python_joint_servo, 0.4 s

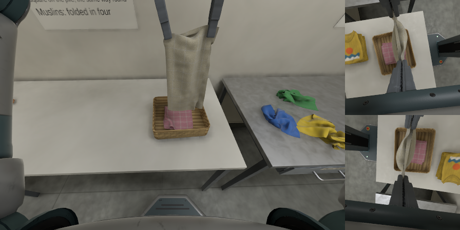R joints 134 22 -109 76 -44 102 -38, 576 -122 464, -11 3 -99, 99 0 -11, 2. L joints 119 18 -82 75 125 -102 -23, 575 15 459, -10 -24 -96, -99 2 10, 2. Torso joints 653. Base. Head 0 49. Camera 134 0 575, 66 0 -75, 0 -100 0
right.servo_j([2.346, 0.377, -1.904, 1.327, -0.775, 1.777, -0.662])
right.gripper.move(0.002)
left.servo_j([2.071, 0.313, -1.428, 1.314, 2.185, -1.775, -0.397])
left.gripper.move(0.002)
torso.move(0.653)
base.move(0.000, 0.000, 0.000)
head.move(-0.001, 0.850)

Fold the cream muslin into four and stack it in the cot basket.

right.servo_j([2.360, 0.385, -1.894, 1.407, -0.764, 1.736, -0.602])
right.gripper.move(0.004)
left.servo_j([2.068, 0.370, -1.417, 1.421, 2.189, -1.753, -0.353])
left.gripper.move(0.000)
head.move(-0.001, 0.848)
